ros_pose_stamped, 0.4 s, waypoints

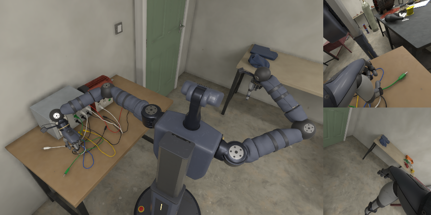R 506 -186 396, 0 0 -100, 100 0 0, 96, tips 15 -12 123, 21 106 124, 4 106 125, -13 107 122, -28 104 102. L -216 577 106, -20 -2 -98, -6 100 -1, 6, tips 18 -32 106, 18 -62 108, 6 -44 75, -10 -40 66, -21 -39 60. Base. Camera -583 -149 1107, 66 32 -68, 49 -87 7
right_pose: {position: {x: 0.5057, y: -0.1860, z: 0.3965}, orientation: {x: -0.707, y: -0.707, z: 0.000, w: 0.001}}
right_gripper: {position: 0.0960}
right_thumb: {thumb_x: 0.0149, thumb_y: -0.0121, thumb_z: 0.1231}
right_index: {index_x: 0.0211, index_y: 0.1057, index_z: 0.1242}
right_middle: {middle_x: 0.0039, middle_y: 0.1063, middle_z: 0.1253}
right_ring: {ring_x: -0.0125, ring_y: 0.1067, ring_z: 0.1216}
right_little: {little_x: -0.0281, little_y: 0.1044, little_z: 0.1022}
left_pose: {position: {x: -0.2157, y: 0.5773, z: 0.1063}, orientation: {x: 0.029, y: -0.994, z: 0.007, w: 0.102}}
left_gripper: {position: 0.0060}
left_thumb: {thumb_x: 0.0176, thumb_y: -0.0317, thumb_z: 0.1063}
left_index: {index_x: 0.0183, index_y: -0.0618, index_z: 0.1078}
left_middle: {middle_x: 0.0063, middle_y: -0.0437, middle_z: 0.0745}
left_ring: {ring_x: -0.0096, ring_y: -0.0402, ring_z: 0.0663}
left_little: {little_x: -0.0208, little_y: -0.0386, little_z: 0.0595}
base: {forward: 0.0000, left: 0.0000, turn_left: 0.000}

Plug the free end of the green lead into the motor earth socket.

right_pose: {position: {x: 0.5056, y: -0.1859, z: 0.3968}, orientation: {x: -0.707, y: -0.707, z: 0.000, w: 0.001}}
right_thumb: {thumb_x: 0.0149, thumb_y: -0.0120, thumb_z: 0.1231}
left_pose: {position: {x: -0.2786, y: 0.5692, z: -0.0053}, orientation: {x: 0.138, y: -0.985, z: 0.014, w: 0.099}}
left_gripper: {position: 0.0059}
left_thumb: {thumb_x: 0.0174, thumb_y: -0.0319, thumb_z: 0.1069}
left_index: {index_x: 0.0182, index_y: -0.0620, index_z: 0.1079}
left_middle: {middle_x: 0.0063, middle_y: -0.0437, middle_z: 0.0746}
left_ring: {ring_x: -0.0096, ring_y: -0.0402, ring_z: 0.0665}
left_little: {little_x: -0.0206, little_y: -0.0386, little_z: 0.0595}
